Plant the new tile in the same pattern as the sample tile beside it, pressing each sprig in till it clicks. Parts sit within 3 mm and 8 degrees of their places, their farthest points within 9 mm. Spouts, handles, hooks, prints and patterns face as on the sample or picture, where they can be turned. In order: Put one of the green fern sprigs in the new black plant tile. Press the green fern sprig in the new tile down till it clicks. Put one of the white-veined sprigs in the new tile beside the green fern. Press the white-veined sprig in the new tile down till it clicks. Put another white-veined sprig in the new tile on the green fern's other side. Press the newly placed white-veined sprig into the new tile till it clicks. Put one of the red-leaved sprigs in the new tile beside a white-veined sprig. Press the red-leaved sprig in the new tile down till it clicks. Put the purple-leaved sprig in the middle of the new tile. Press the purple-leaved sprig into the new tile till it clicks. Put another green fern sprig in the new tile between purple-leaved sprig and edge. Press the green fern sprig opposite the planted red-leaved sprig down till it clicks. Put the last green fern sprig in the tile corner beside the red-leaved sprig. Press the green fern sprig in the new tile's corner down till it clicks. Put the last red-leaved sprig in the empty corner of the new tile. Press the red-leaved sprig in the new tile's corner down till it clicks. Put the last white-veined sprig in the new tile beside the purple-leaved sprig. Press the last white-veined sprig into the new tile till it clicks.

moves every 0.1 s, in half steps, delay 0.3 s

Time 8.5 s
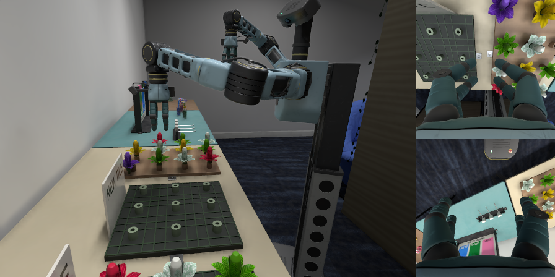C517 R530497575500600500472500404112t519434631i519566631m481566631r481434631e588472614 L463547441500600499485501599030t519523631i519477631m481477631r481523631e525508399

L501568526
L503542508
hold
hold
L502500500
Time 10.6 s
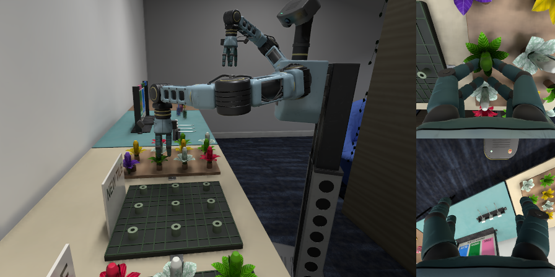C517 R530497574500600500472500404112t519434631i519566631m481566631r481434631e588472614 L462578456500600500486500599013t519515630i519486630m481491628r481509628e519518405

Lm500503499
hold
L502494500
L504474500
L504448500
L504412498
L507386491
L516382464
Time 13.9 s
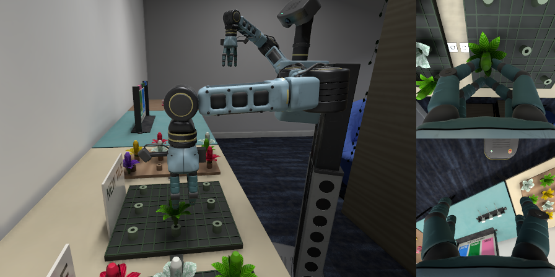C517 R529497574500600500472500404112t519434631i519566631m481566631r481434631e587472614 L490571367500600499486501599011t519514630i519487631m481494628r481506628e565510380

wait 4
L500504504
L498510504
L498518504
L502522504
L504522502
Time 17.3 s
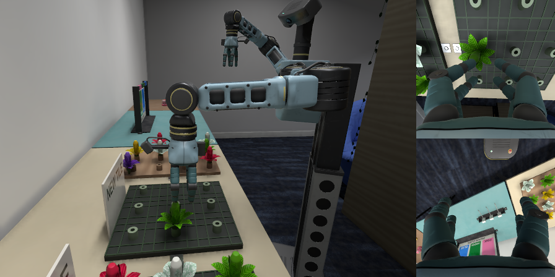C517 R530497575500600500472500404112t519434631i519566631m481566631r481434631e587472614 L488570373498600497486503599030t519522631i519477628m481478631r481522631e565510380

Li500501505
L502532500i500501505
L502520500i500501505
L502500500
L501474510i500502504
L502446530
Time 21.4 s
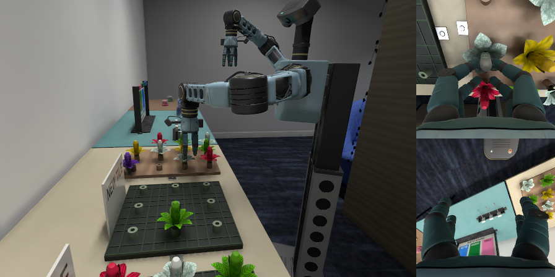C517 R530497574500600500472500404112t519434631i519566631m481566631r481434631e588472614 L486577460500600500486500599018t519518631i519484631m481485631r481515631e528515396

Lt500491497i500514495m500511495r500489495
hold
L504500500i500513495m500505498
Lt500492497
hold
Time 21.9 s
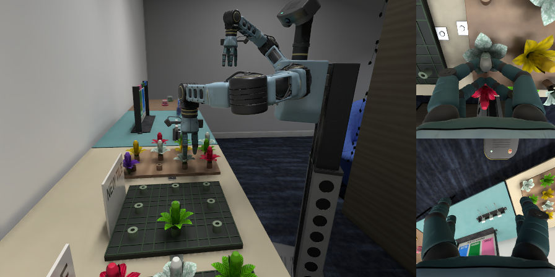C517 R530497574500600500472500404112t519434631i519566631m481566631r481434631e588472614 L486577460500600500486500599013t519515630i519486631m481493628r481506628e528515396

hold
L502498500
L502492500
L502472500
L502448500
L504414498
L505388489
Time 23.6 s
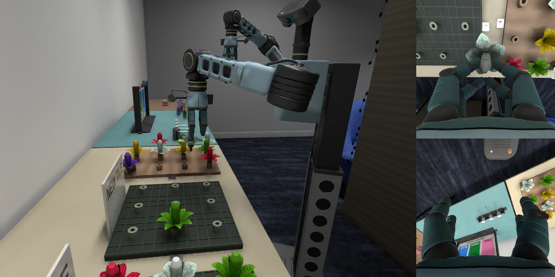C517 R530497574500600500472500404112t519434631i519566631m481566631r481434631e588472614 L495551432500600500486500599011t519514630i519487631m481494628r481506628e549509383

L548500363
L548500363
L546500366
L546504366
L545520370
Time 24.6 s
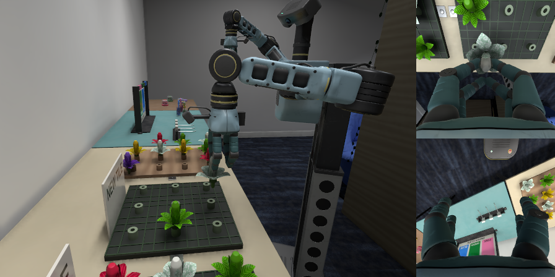C517 R530497574500600500472500404112t519434631i519566631m481566631r481434631e587472614 L512555378500600501486499599011t519514630i519487631m481494628r481506628e587511380

L506546497
hold
hold
hold
hold
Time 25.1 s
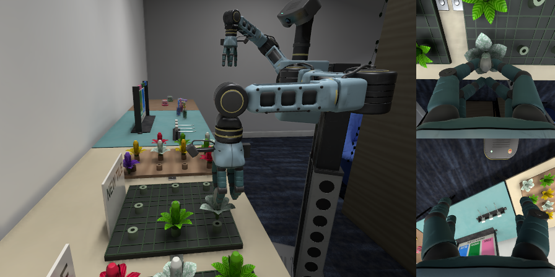C517 R529497574500600500472500404112t519434631i519566631m481566631r481434631e587472614 L514570371500600500486500599012t519514630i519486631m481494628r481506628e590510381

L502504500
L502512498
L502520498
L502526500
L502524500
L504520502t500495499i500511496m500503499r500497499
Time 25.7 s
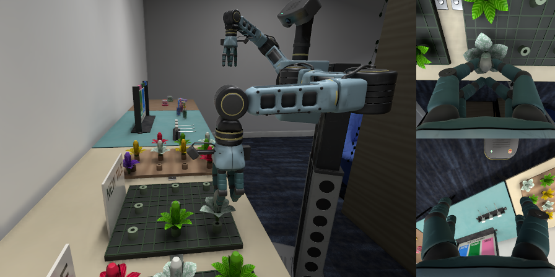C517 R529497574500600500472500404112t519434631i519566631m481566631r481434631e587472614 L514572371500600500486500599013t519515630i519486631m481494628r481506628e590510381

L502512502t500498500i500504499m500501500r500499500
L504508502t500501500i500499500m500499500r500501500
Lt500503499i500497500m500497500r500503500
Lt500504499i500495500m500495500r500505500
Lt500507500i500493500m500489502r500511502
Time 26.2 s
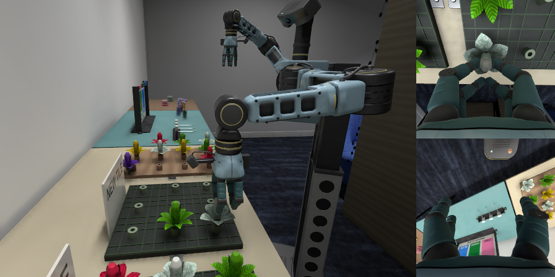C517 R529497574500600500472500404112t519434631i519566631m481566631r481434631e587472614 L514576371500600500486500599014t519516631i519485631m481493628r481507628e589510381

Lt500505501m500489502r500511502
Lt500502501i500497500m500490502r500509502
Lr500506501
L502496502r500504501
L502494502m500498501
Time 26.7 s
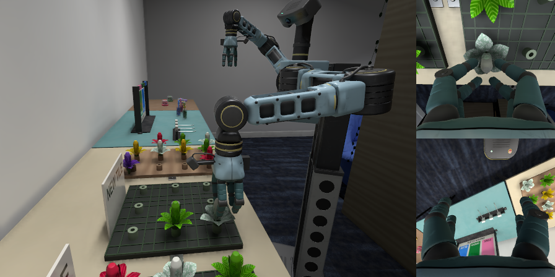C517 R529497574500600500472500404112t519434631i519566631m481566631r481434631e587472614 L514577371500600500486500599028t519522631i519479631m481484630r481516630e589510381

L502488502
L502480502e502506500
L502462504
L501448508
L500448516
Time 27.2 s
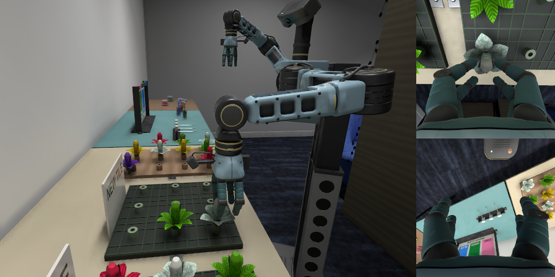C517 R529497574500600500472500404112t519434631i519566631m481566631r481434631e587472614 L514576371500600499486500599029t519522631i519478631m481478631r481522631e589510381

L499460524
L500478530
L499494528
L501508522
L501516512
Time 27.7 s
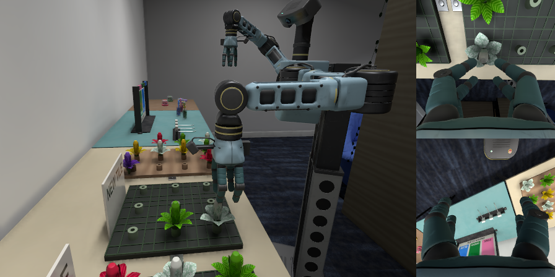C517 R530497574500600500472500404112t519434631i519566631m481566631r481434631e587472614 L513568373500600499486501599028t519522631i519478631m481478631r481522631e590510381

L503520506
L502522502
L502524500e498508498
L502528500
L502530500i500499501
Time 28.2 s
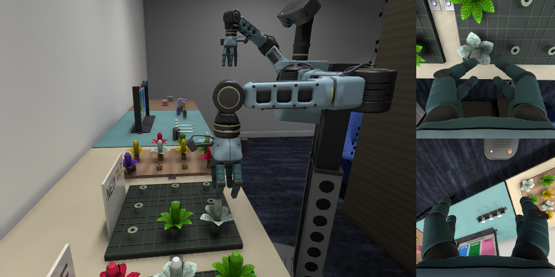C517 R529497574500600500472500404112t519434631i519566631m481566631r481434631e587472614 L513569377500600499486501599028t519522631i519478631m481478631r481522631e589510381

L502530500i500499502
Li500499503
Li500500504
L500528498i500500505
hold
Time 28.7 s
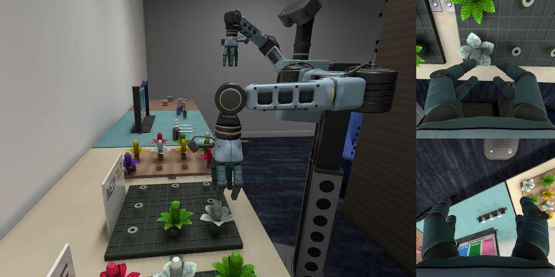C517 R530497575500600500472500404112t519434631i519566631m481566631r481434631e587472614 L513570377498600497485503599029t519522631i519477628m481478631r481522631e590510381

Li500499505
Li500499505
L500516498i500499505
L500494498i500499505
L493468513i500499505
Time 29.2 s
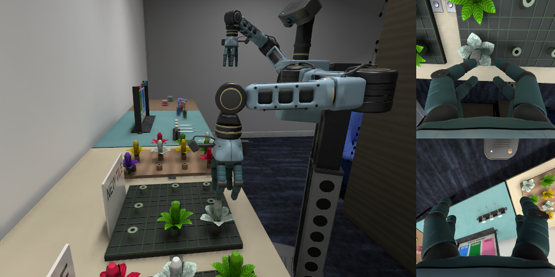C517 R531497575500600500472500404112t519434631i519566631m481566631r481434631e587472614 L513570377497600496485504599029t519522631i519478629m481478631r481522631e590510381

L480442537
L464432569i500500501e457500491
L452448600i500501497e438500489
L442472620e420506487
L437490628
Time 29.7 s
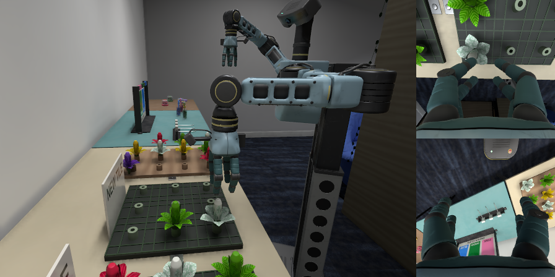C517 R529497574500600500472501404112t519434631i519566631m481566631r481434631e587472614 L511564380499600499486501599030t519522631i519476635m481478631r481522631e589510381

L435496629
L435500629
L435500629
L435498631
L435498631
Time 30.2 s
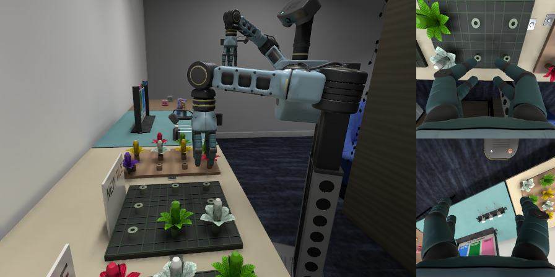C517 R529497574500600500472500404112t519434631i519566631m481566631r481434631e587472614 L498559404500600499486501599029t519522631i519478632m481478631r481522631e573510379

L435498631
L435500631
L435500631
L435500631
L435500629
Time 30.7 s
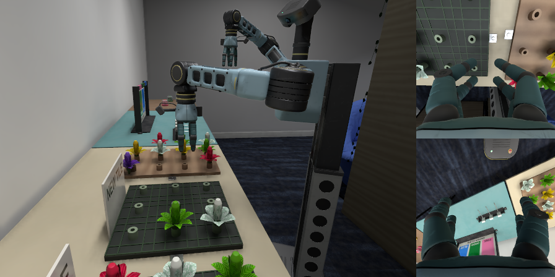C517 R529497574500600500472500404112t519434631i519566631m481566631r481434631e588472614 L484559431501600499486501599029t519522631i519478632m481478631r481522631e548510384

L435498629e398500593
L435498629e405498602
L435502627e416496609
L436510622
L448520603
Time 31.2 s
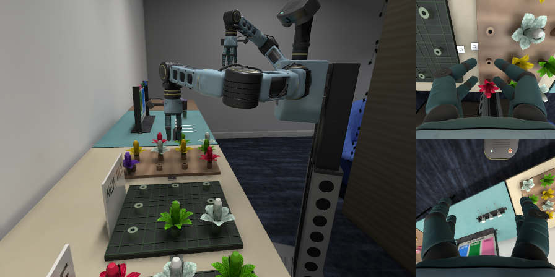C517 R529497574500600500472500404112t519434631i519566631m481566631r481434631e588472614 L471560457501600499486501599029t519522631i519478632m481478631r481522631e524512400

L462530573
L479530541
L492522515
L498510502
hold
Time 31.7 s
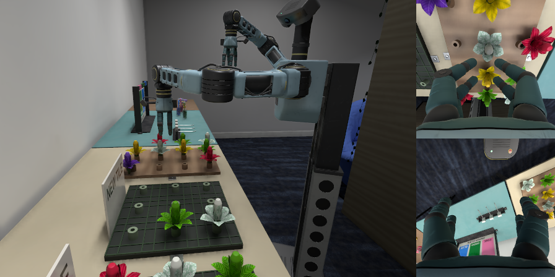C517 R529497575500600500472500404112t519434631i519566631m481566631r481434631e588472614 L459563479501600499486501599029t519522631i519478632m481478631r481522631e510512421

hold
hold
hold
hold
L502522498
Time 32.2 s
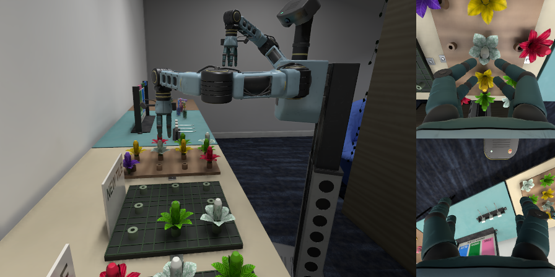C517 R530497575500600500472500404112t519434631i519566631m481566631r481434631e588472614 L459565480500600500486500599029t519522631i519478632m481478631r481522631e509513423

L502544498t500499500i500502500m500502500r500499500
L502560498t500496499i500508498m500507498r500494499
L502560500t500495500i500506500m500505500r500496500
L502546500t500490500i500506500m500505500r500490500
L502528500t500496500i500504500m500503500r500496500
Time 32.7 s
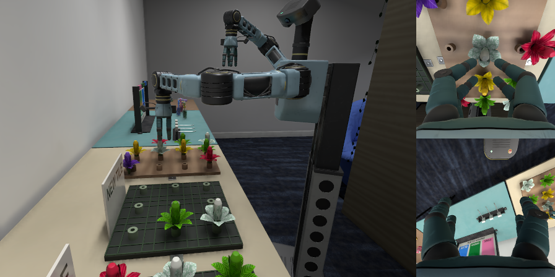C517 R530497575500600500472500404112t519434631i519566631m481566631r481434631e588472614 L458569480500600500486500599027t519522631i519478632m481478631r481522631e509514423

Lt500498500i500501500m500504500r500496500
Lt500501500m500504500r500497500
Lt500501500m500504501
Lt500496499i500506498m500503499r500496499
Lt500492497i500511496m500507496r500493496
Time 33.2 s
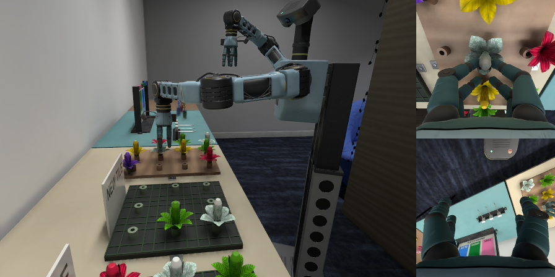C517 R530497575500600500472500404112t519434631i519566631m481566631r481434631e588472614 L458577480500600500486500599016t519515631i519483631m481485631r481514631e509517423

Lt500490496i500514495m500510495r500490495
Lm500508496
Li500514495
L502484500
L502462500
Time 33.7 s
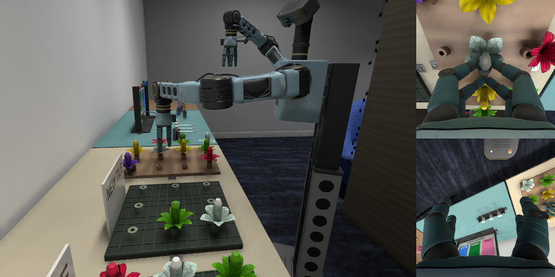C517 R530497575500600500472500404112t519434631i519566631m481566631r481434631e588472614 L458577480500600500486500599012t519514630i519485631m481493628r481506628e509517423

L502428498
L503398494
L505384475
L507388445
L507412410
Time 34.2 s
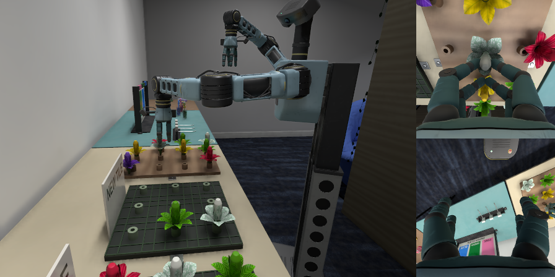C517 R529497575500600500472500404112t519434631i519566631m481566631r481434631e588472614 L458570480500600500486500599011t519513630i519486631m481493628r481506628e509516423

L510444384
L510472366
L511490360
L511496358
L511498360
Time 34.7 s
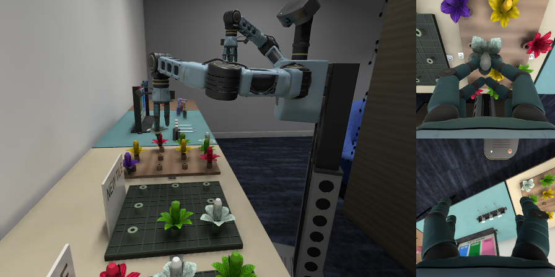C517 R530497575500600500472500404112t519434631i519566631m481566631r481434631e588472614 L459552466500600500486500599011t519513630i519486631m481493628r481506628e513509415

L511498360
L511498360
L511498360
L511500360
L511500360
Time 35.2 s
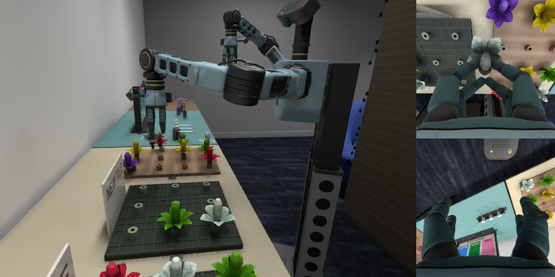C517 R530497574500600500472500404112t519434631i519566631m481566631r481434631e588472614 L461551436500600500486500599011t519513630i519486631m481493628r481506628e525509399

L513498359
L514496361
L514496361
L512498362
L512500362
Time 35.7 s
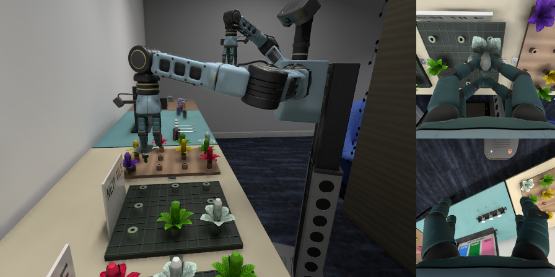C517 R529497574500600500472500404112t519434631i519566631m481566631r481434631e588472614 L462551407500600500486500599011t519513630i519487631m481493628r481506628e535510390

L510512364
L511530370
L509556390498500500500
L507582421
L504592453
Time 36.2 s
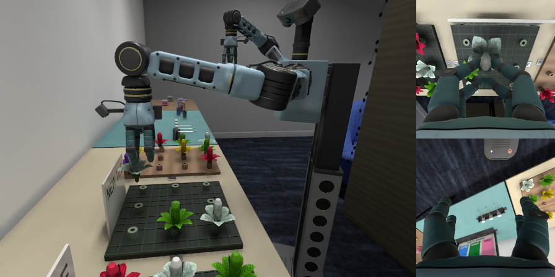C517 R530497574500600500472500404112t519434631i519566631m481566631r481434631e588472614 L464552378500600501486499599011t519513630i519487631m481493628r481506628e539510388

L504582479
L503558496
L502530502
hold
hold
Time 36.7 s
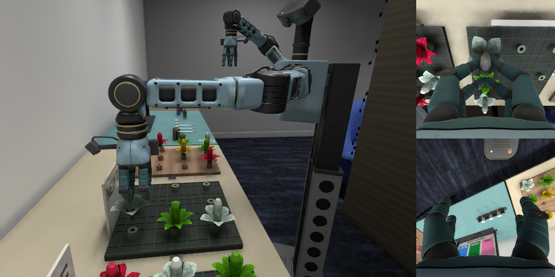C517 R529497574500600500472500404112t519434631i519566631m481566631r481434631e588472614 L465568364501600500486500599011t519513630i519487631m481493628r481506628e538512389

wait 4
L502498504
hold
hold
hold
L502504502
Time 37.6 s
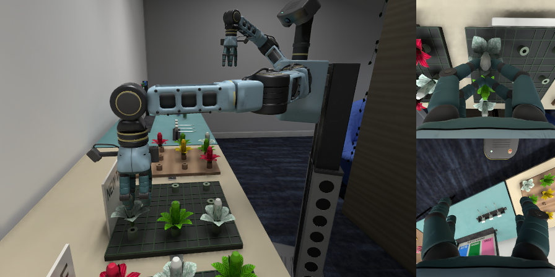C517 R529497574500600500472500404112t519434631i519566631m481566631r481434631e588472614 L465571364500600500486500599011t519513630i519487631m481493628r481506628e538513389

L502510500
L502520500
L504526500
L504526502
L502520502t500495499i500510497m500503499r500496499
L502512502t500498500i500503499m500501500r500499500
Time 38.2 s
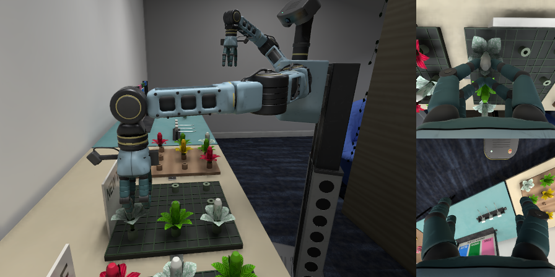C517 R530497574500600500472500404112t519434631i519566631m481566631r481434631e588472614 L465573364500600500486500599011t519513630i519487631m481493628r481506628e537513389

L502506502t500501500i500499500m500499500r500501500
Lt500503500i500497500m500497500r500503500
Lt500505500i500496500m500495500r500505500
Lt500508500i500493500m500489502r500511502
Lm500489502r500512502
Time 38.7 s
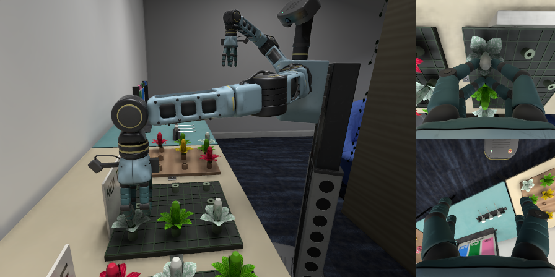C517 R530497574500600500472500404112t519434631i519566631m481566631r481434631e588472614 L465577364500600500486500599014t519515631i519484631m481492628r481507628e537514389

Lt500503500m500491502r500510502
Lm500494501
Lr500504501
hold
L502496502
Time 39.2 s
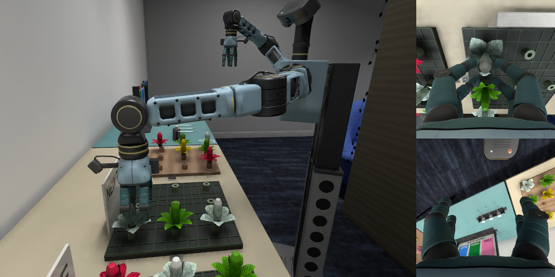C517 R529497574500600500472500404112t519434631i519566631m481566631r481434631e588472614 L465577364500600500486500599029t519523631i519478631m481480630r481520630e537514389

L502494502
L504488502
L504480502
L504462503
L503446508
L500446516
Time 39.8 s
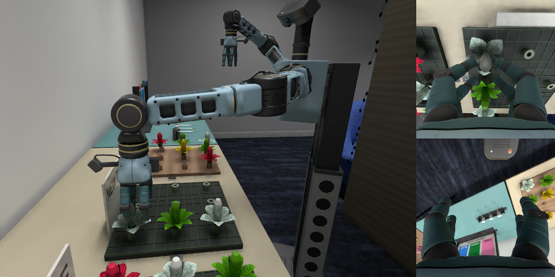C517 R529497574500600500472500404112t519434631i519566631m481566631r481434631e588472614 L465576364500600500486500599029t519523631i519477631m481478631r481522631e537514389

L499458524
L498478531
L500494530
L500508520
L501516512
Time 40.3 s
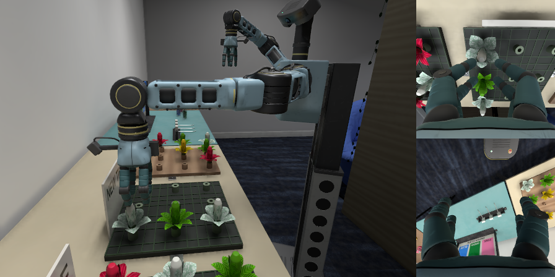C517 R530497574500600500472500404112t519434631i519566631m481566631r481434631e588472614 L464567367500600500486500599029t519522631i519477631m481478631r481522631e538513389

L502522504
L502524502
L504526502
L502532502
L502534502
